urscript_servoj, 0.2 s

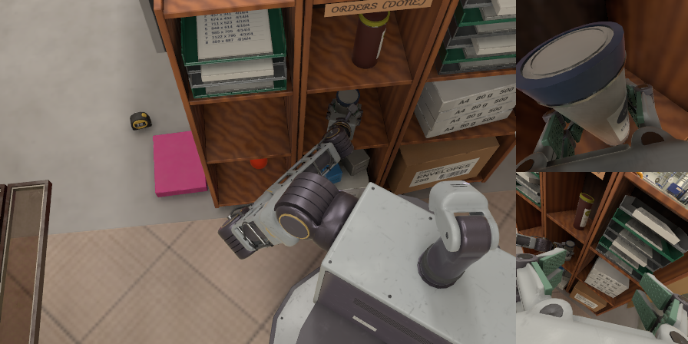R joints 35 46 -17 141 -112 72 2, 472 -75 1015, 55 70 -46, 82 -54 18, 112. L joints -11 27 -8 100 -19 -38 -127, 589 406 537, 81 26 -52, 30 -95 -1, 70. Torso joints 165. Camera -321 93 2007, 35 27 -90, 53 -85 -4
servoj([0.6150, 0.7969, -0.3002, 2.4678, -1.9581, 1.2606, 0.0393]) # right
rq_move(0) # right
servoj([-0.1949, 0.4737, -0.1392, 1.7524, -0.3277, -0.6658, -2.2239]) # left
rq_move(97) # left
set_torso([0.165])

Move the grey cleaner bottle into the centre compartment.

servoj([-0.1949, 0.4719, -0.1397, 1.7465, -0.3307, -0.6611, -2.2219]) # left
rq_move(28) # left
